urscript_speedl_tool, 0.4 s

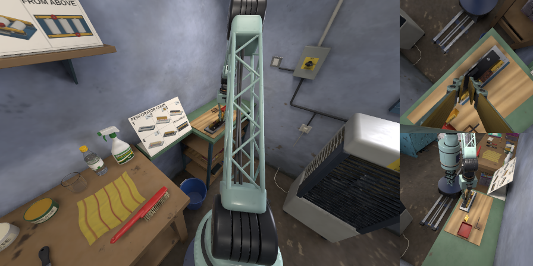R 194 659 963, 0 100 0, -100 0 5, 15. Base. Camera 1600, 0 65 76, 100 0 0

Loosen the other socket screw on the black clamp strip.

speedl(in_tool([0.068, 0.049, 0.000, 0.00, 0.01, 1.43]), a=5)
rq_move(234)
set_base([0.000, 0.000, 0.000])
